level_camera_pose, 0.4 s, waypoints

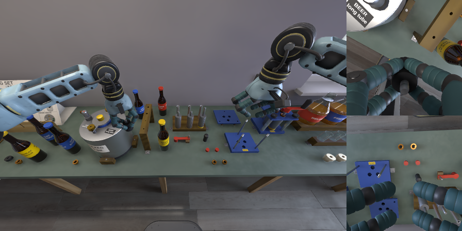R 260 298 302, 0 100 0, -100 0 2, 16, tips 18 -16 109, 19 17 109, -19 16 109, -19 -16 109. L -188 372 327, 1 100 0, 85 -1 53, 0, tips 19 7 129, 19 -9 130, -19 -12 130, -19 12 130. Base. Head 0 45. Camera 1370, 0 71 70, 100 0 0
R565575325500600500400500502016t500500500i500500500m500500500r500500500 L453593332501600500585499553000t500500500i500500500m500500500r500500500 B500500500 E500500

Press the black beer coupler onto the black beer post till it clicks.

R565575325500600500400500502017r500500499 L435583346501600499600499498000t499493496i500516492m500516493r500483492
